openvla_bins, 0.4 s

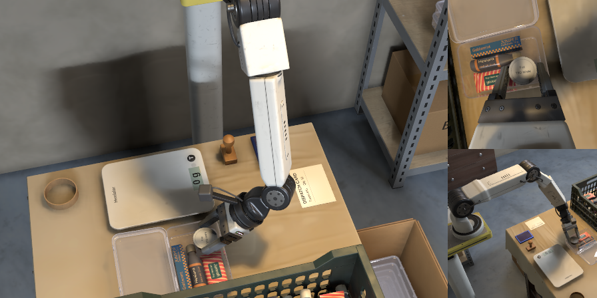R -34 172 1355, -71 50 49, -13 -78 61, 48. Camera 1222, -1 -61 -79

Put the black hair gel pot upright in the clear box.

128 131 132 128 128 128 171
